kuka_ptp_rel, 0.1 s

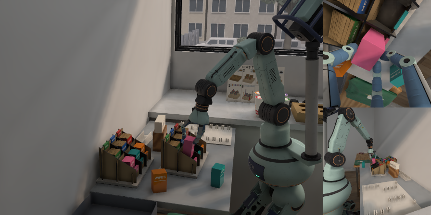R joints -10 6 114 -10 44 -128, 427 53 164, 15 -6 -99, -80 58 -16, 33, tips 0 -47 147, 12 7 147, -12 7 147. Torso joints 252. Base. Camera 994 1371 750, -28 -92 -29, -96 29 1

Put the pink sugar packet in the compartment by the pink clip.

PTP_REL {A1 0.04, A2 1.27, A3 0.90, A4 -0.47, A5 -2.16, A6 0.57}
GRIP(19.1)
